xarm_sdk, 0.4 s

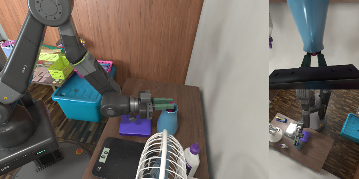R 385 552 185, 51 86 0, -86 51 0, 18. Camera 706 193 639, -65 41 -64, 53 85 -1
arm.set_servo_cartesian([385.1, 551.8, 185.2, 96.6, 90.0, 156.1])
arm.set_gripper_position(137)

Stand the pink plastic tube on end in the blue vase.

arm.set_servo_cartesian([385.0, 551.7, 179.3, 143.5, 90.0, 203.0])
arm.set_gripper_position(1)
